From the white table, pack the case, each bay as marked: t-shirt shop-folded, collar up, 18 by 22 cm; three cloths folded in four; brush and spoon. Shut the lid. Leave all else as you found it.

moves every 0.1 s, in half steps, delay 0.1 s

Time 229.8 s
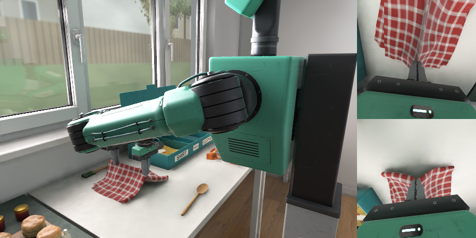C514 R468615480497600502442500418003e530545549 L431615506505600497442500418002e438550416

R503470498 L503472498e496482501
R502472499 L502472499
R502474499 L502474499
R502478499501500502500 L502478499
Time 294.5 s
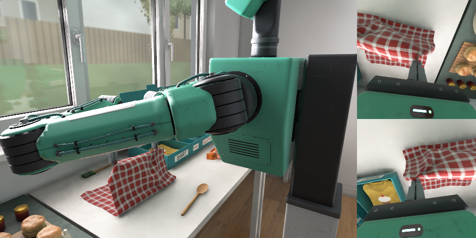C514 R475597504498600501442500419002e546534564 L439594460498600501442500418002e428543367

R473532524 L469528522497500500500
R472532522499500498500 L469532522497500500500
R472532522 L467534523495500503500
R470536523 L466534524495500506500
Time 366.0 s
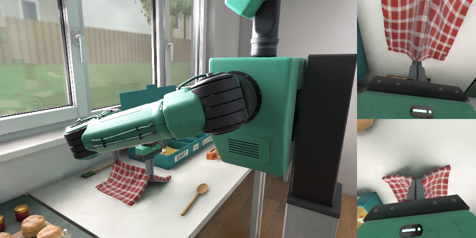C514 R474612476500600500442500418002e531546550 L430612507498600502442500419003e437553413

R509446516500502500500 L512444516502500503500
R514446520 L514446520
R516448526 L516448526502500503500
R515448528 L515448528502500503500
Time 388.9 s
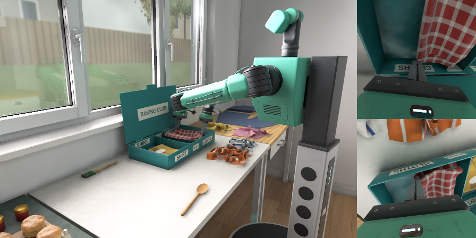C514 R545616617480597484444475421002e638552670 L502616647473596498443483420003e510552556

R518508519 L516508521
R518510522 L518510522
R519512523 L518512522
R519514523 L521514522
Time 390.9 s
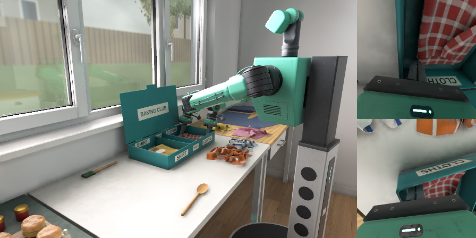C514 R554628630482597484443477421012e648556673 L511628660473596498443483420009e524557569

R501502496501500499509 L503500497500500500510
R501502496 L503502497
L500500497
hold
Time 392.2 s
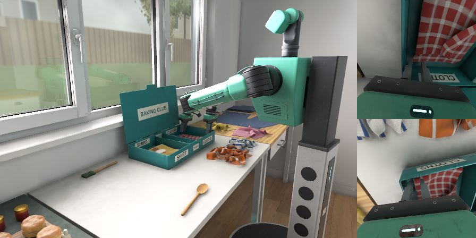C514 R555616630494600495442493419024e640545674 L513622661478597504442490419018e519555565

R511442488507500490500 L508470486504498490500
R522452482 L508474483502498491500
R533462479501500499500 L509476481501500493500
R537474474501500499504 L506480481503500494497
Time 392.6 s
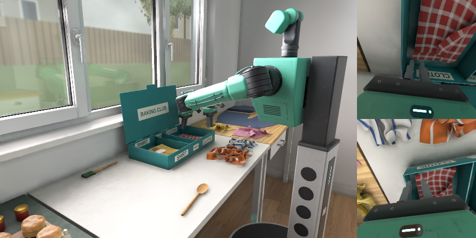C514 R558605627500600500442500419027e639539675 L514616658485599507442497418015e515555561

R536480473 L505484483501500496500
R530486476 L502490483501500496500
R521492484 L502492489
R510496493 L503496494
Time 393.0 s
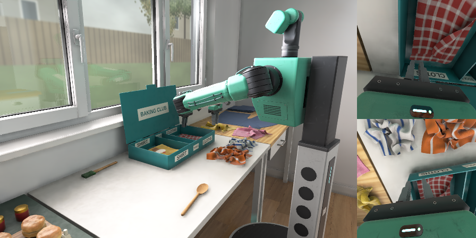C514 R565601623500600501442500419031e642538676 L515613655488599508442500418012e512555557

hold
R501498499
L501498499500500500503
R501500496 L503502494
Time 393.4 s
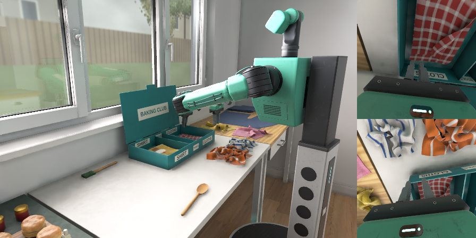C514 R566601622500600500442500419031e642538676 L515613654488599508442500418012e512555557

R502500491 L507506490500500500495e500500500
R504502490500502500500 L507510487
R502502489 L508512486
R502502489500502500500 L508516486
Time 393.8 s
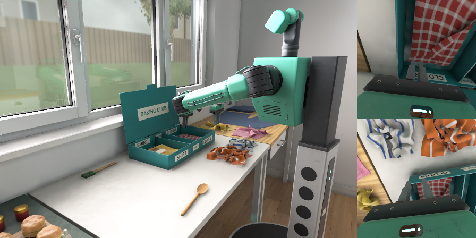C514 R566601621500600500441500419031e641539675 L516615653488599508442500418008e511556555

R502502489500502500503 L508514486500500500492
R504504490500504500500 L508516486
R502504489 L506518484
R504504487500502500500e494500497 L504522484
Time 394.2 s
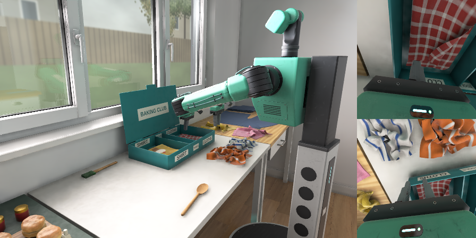C514 R567602619500600500439500421034e640540675 L517619650488599508442500418000e511558553

R504504484500504500500e494502497 L504524484501500499500
R504506484e494504497 L502528486
R505508483500504500503 L501532484
R505506483500504500500 L497530483
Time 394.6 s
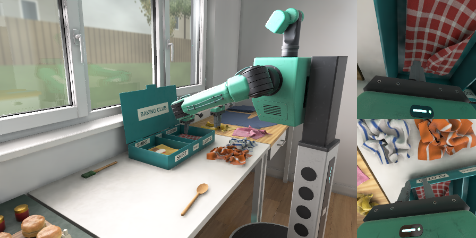C514 R567604616500600500438500422035e639540674 L517625647489599508442500418000e510562550

R505508483500504500500 L495522482
R504510484500506500500 L489512476
R502510483500506500504 L483504471
R504510481500504500500 L480500468
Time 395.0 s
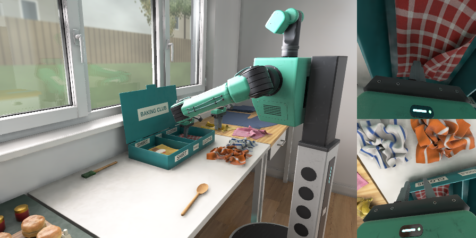C514 R568606612500600500434500424041e637542673 L515630643489599508442500418000e508564545

R504512481500504500500 L480498468e484494477
R505514483500506500500 L479498467
R504514484500506500503 L477498465
R502514486501506501500 L479498467
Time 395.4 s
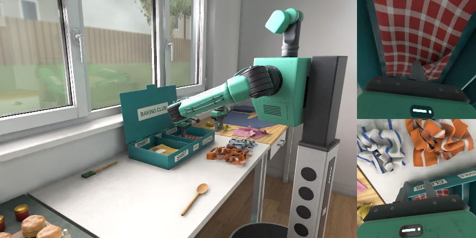C514 R568609609501600500432500427044e636545672 L510630636489599508442500418000e504563538

R504514487501506501500 L479498467
R504514487499506501500 L479498464
R504514487499506501500 L477498463
R502514489500506500500 L479496467
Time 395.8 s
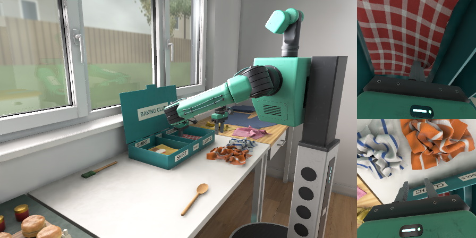C514 R569613606500600500428500430044e635548670 L505630628489599509442500418000e501563531

R502516489500504500503 L482496472
R502516491500504500500 L488490478
R504516493500506500503 L495480485
R504516493 L500466489e490480496
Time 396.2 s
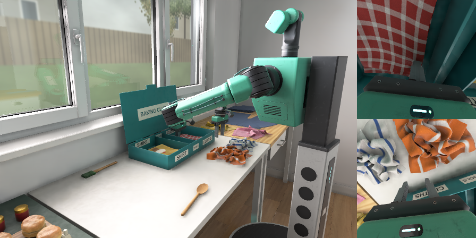C514 R569616604500600500426500433047e634550669 L502629623489599509442501418000e499562526

R504514493500504500500 L504458490497500500510
R503512494500504500500 L507456487497500500506
R503512494500504500500 L508460486499500499500
R503512494500504500500 L509464484500500497506
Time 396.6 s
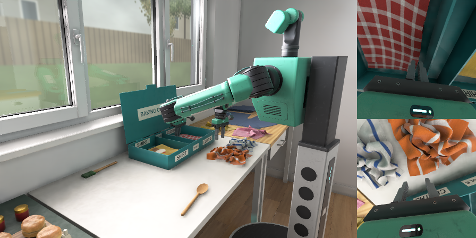C514 R569620603500600500424500435048e634553668 L502620620489599507442500418002e497557523

R501512496 L509466484
R501510496500502500500 L511466483499500499500
R503508497500504500500 L511468483499500499503
R503508497 L511470483499500499500
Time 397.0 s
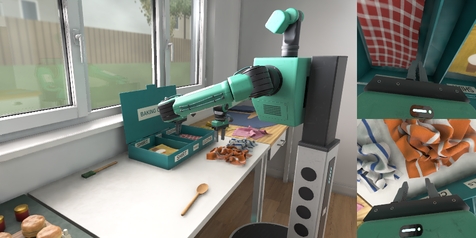C514 R569623602500600500422500437048e634555667 L504613617491599507442500418008e495555520

R503508497501502501503 L511472483
R503508497 L512474484499500499500
R501508499500502500500 L512474484
R501504499 L508480488
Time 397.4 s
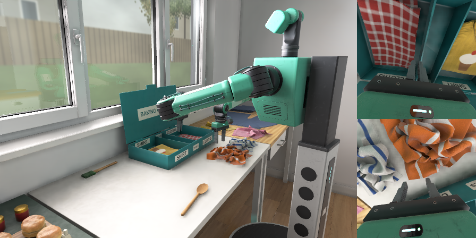C514 R569625601500600500421500438051e634556667 L506608613491599506442500418008e494553518

L505490494499500499505
hold
L503498500500500500497
hold
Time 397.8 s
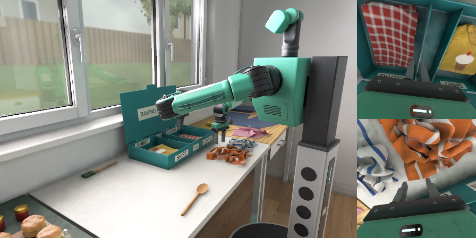C514 R569625601500600500421500439051e634556667 L507606612492600506442500418013e494553517

hold
R503500500e499494501 L509498487
L516498474499498499505
R501500499 L520498464499496499500
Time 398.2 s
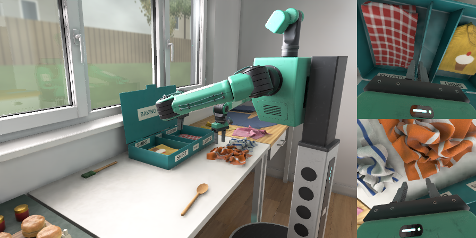C514 R569625602500600500421500439051e633555667 L508606610492600506442500418010e493553515

R501502499 L523498461499494499508e496500475
L525498455497494497500e495496470
R503502500 L529498451498494496504
R503502500 L535498445498492496500
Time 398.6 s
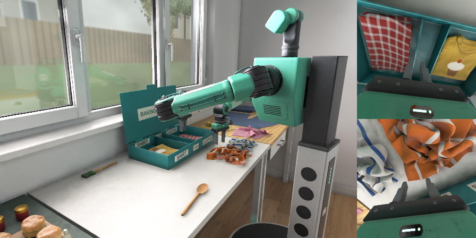C514 R569626601500600500421500439051e633556667 L512606601494600504446500416023e492552508

R503502500 L540498439496492496506
R503502500 L546498436496492496500
R503504500 L550498434497490494506
R503504500 L554498436497490494500
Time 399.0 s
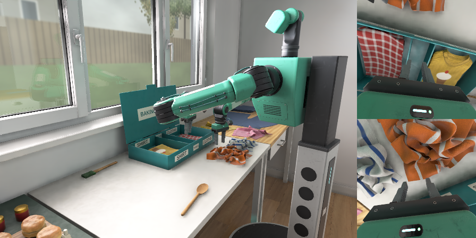C514 R569627601500600500421500439051e634556667 L521606588496600502451500413035e492553498

R503502500 L556500437497490494504e502498466
R503502500 L559504440496488496500
R503504500499502501500 L557512444497486497503
R503504500 L556524451499488499500
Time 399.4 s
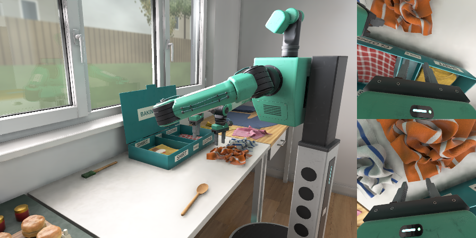C514 R569628601500600500421500439051e634557667 L533607574499600500459500409042e493554490

R501502501 L552536456500488500500
R500502500 L543538466500490500500
R501502499 L533536473500492500500
R503502500 L526534483500494500500
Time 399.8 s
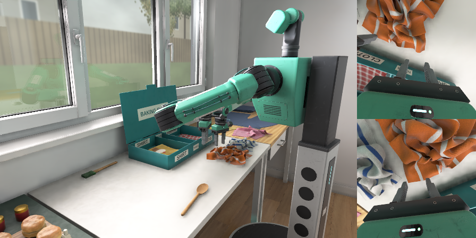C514 R569629601500600499420500440051e634558666 L542615566500600500467500406042e495559486

L521532489500496500503
L518530495
R503500500 L515526498
L510516498
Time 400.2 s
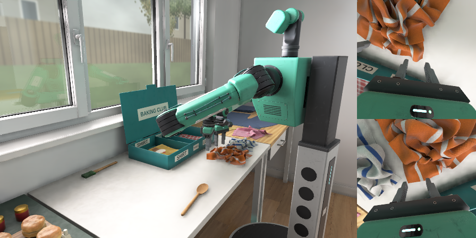C514 R569629601500600499420500440051e634558666 L546622564500600500469500405045e497563486

hold
hold
hold
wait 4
L501498501
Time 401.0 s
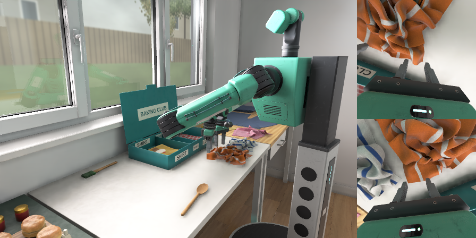C514 R569629601500600499420500440051e634558666 L547623564500600500469500405045e497564486

hold
hold
hold
R503502500 L501504501
R503504500 L499512501
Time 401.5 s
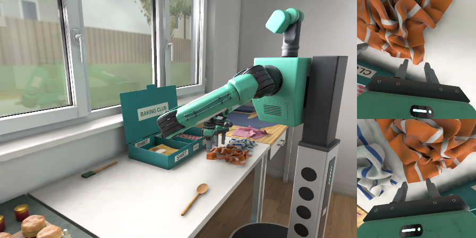C514 R569629601500600499420500440051e634558666 L547624564500600500469500405045e497564486

R500508500 L499520501
R500510500 L499524501e501502501
R503510500503498500500 L499526501
R503510500 L501526501500500500500
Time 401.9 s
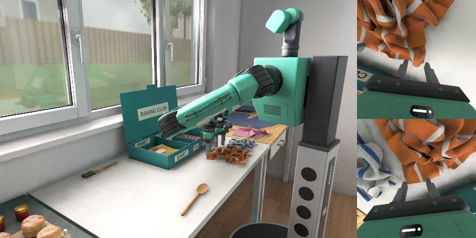C514 R569632602500600500421500439051e634559666 L546629564500600500469500405045e498565486

R503508500 L504522498
R503504500 L503516500
R503502500
L503500500
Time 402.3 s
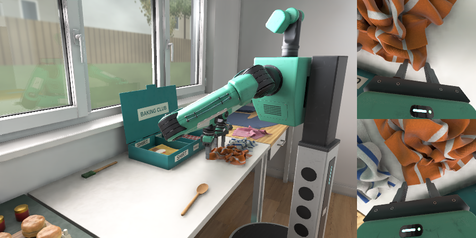C514 R569633601500600501421500439051e634560665 L546633564500600500469500405045e499566486

L503498500500500500497
hold
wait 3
L501500499
R503502500 L501502499500500500503
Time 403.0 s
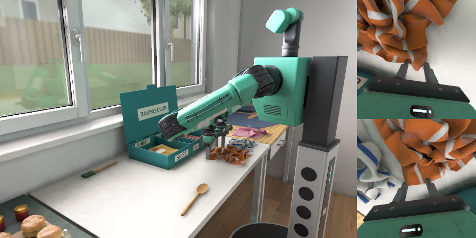C514 R569633601500600501421500439051e634560665 L546633564500600500469500405042e499566486

R503506500 L503504500
R503506500500500500497 L503506500500500500497
R503506500500500500490 L503506500
R503508500500500500497 L503506500
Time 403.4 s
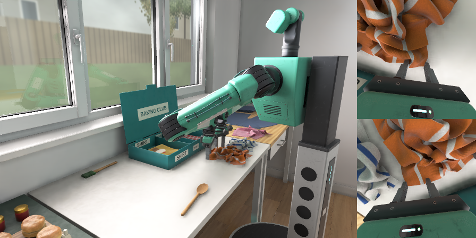C514 R569634601500600500421500439042e634560665 L546634564500600500469500405042e499567486

R501506501500500500509
hold
hold
L501506499500500500503
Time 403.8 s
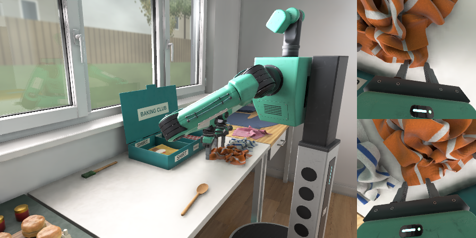C514 R569634601499600500421500439050e634560665 L546634564500600500469500405042e499567486

hold
L501504499500500500497
hold
hold
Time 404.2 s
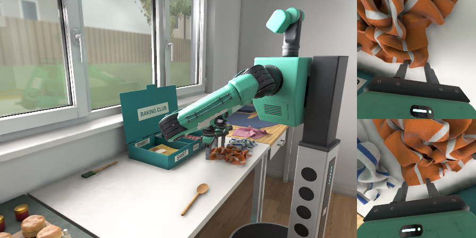C514 R569634601500600500421500439050e634560665 L546634564500600500469500405042e499567486

hold
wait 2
L501506499500500500503
R503506500500500500495 L503506500500500500497
R501506499 L501506501
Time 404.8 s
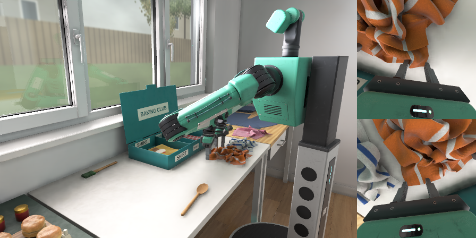C514 R569634601499600500421500439046e634560665 L546634565500600500469500405041e499567486

R499506499501500499495 L503504503500500500492
R497506497 L504506504
R497506497500500500497 L504506504500500500497
R498506496 L504504504
